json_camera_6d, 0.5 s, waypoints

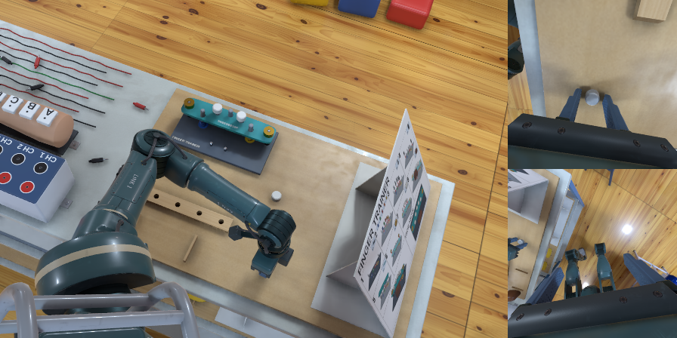R 115 392 812, -7 50 87, 31 83 -45, 110. L 34 222 1250, -5 49 87, 46 -76 46, 40. Base. Camera 1217, 7 -50 -87
{"right": {"position": [0.115, 0.392, 0.812], "rotation": [0.948, -0.240, 0.211, 0.312, 0.835, -0.454], "gripper": 0.110}, "left": {"position": [0.034, 0.222, 1.250], "rotation": [-0.884, -0.428, 0.188, 0.464, -0.756, 0.461], "gripper": 0.040}, "base": [0.000, 0.000, 0.000]}

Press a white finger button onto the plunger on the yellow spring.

{"right": {"position": [0.115, 0.392, 0.812], "rotation": [0.948, -0.240, 0.211, 0.312, 0.835, -0.454], "gripper": 0.110}, "left": {"position": [0.034, 0.222, 1.249], "rotation": [-0.884, -0.428, 0.188, 0.464, -0.756, 0.461], "gripper": 0.000}, "base": [0.000, 0.000, 0.000]}
